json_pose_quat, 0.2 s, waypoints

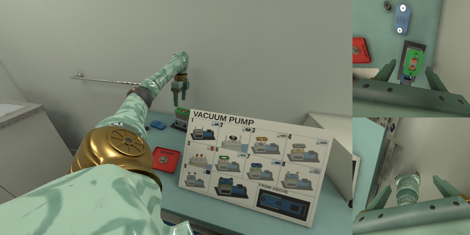R 449 -158 1022, 0 0 -100, 0 -100 0, 110. L 398 689 1026, 0 1 -100, 79 61 1, 78. Base. Head 67 33. Camera 117 82 1353, 33 77 -55, 92 -39 0
{"right": {"position": [0.449, -0.158, 1.022], "rotation": [0.001, 1.000, 0.000, -0.002], "gripper": 0.110}, "left": {"position": [0.398, 0.689, 1.026], "rotation": [0.001, -0.441, -0.897, -0.005], "gripper": 0.078}, "base": [0.000, 0.000, 0.000], "head": [1.169, 0.580]}

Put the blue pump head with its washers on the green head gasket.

{"right": {"position": [0.448, -0.157, 1.022]}, "left": {"position": [0.348, 0.709, 1.024], "rotation": [0.002, -0.441, -0.897, -0.004]}}
